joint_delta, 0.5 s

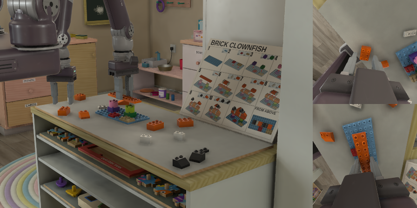R joints -24 45 29 81 -1 26 -65, 446 -16 89, 0 -1 -100, 100 1 0, 31. L joints -8 35 40 115 1 -10 52, 300 158 59, 0 0 -100, 71 -70 0, 46. Torso joints 795. Base. Camera -455 -1345 472, 60 76 -25, 79 -62 -1

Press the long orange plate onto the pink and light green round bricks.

R479518498485507496489469 L501500500500497500502500 B500500500
